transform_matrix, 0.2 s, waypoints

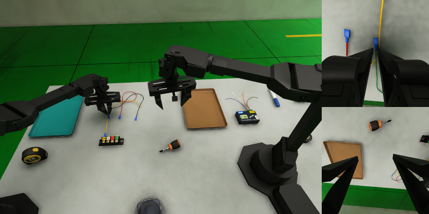R 294 -138 1052, 0 -5 -100, 3 100 -5, 66. L 460 127 872, 0 0 -100, 4 100 0, 8. Camera -85 -16 1514, 62 -13 -77, -21 -98 0
right matrix: -1.000 0.030 0.000 0.294 0.030 0.998 -0.046 -0.138 -0.001 -0.046 -0.999 1.052; gripper: 0.066
left matrix: -0.999 0.044 -0.004 0.460 0.044 0.999 0.000 0.127 0.004 0.000 -1.000 0.872; gripper: 0.008

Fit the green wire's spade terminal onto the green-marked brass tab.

right matrix: -1.000 0.029 -0.001 0.294 0.029 0.998 -0.047 -0.138 0.000 -0.047 -0.999 1.052
left matrix: -0.999 0.043 -0.004 0.460 0.043 0.999 0.000 0.127 0.004 0.000 -1.000 0.870
